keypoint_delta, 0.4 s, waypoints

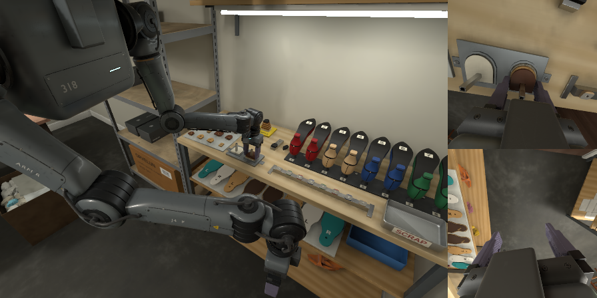R 110 583 262, 0 100 0, -36 0 -93, 94. L 115 658 854, 0 100 0, 80 0 -60, 53. Base. Camera 699, -2 59 81, 100 4 0

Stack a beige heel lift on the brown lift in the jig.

L500494501505500496495500505 B500500500
